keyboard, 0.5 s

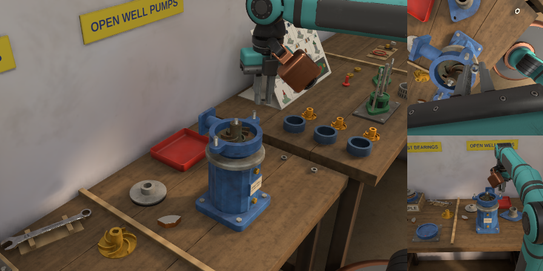R 138 450 893, -1 100 -1, 99 1 14, 16. Camera 1480, 0 53 85, 100 1 0

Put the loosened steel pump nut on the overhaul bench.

> d71 f80 w62 e7 x16
